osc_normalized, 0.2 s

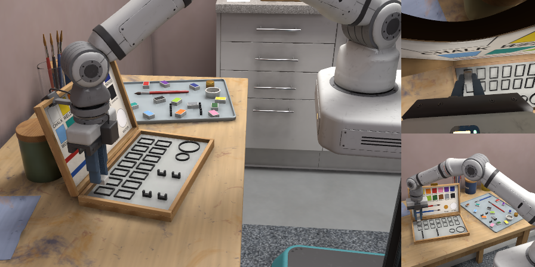R 599 437 54, 0 0 -100, -12 -99 0, 18. Base. Camera 256 1202 562, 16 -87 -46, -98 -17 -1

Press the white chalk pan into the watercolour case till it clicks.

[-0.030, 0.000, -0.020, 0.000, 0.000, 0.014, 1.00, 0.000, 0.000, 0.000]
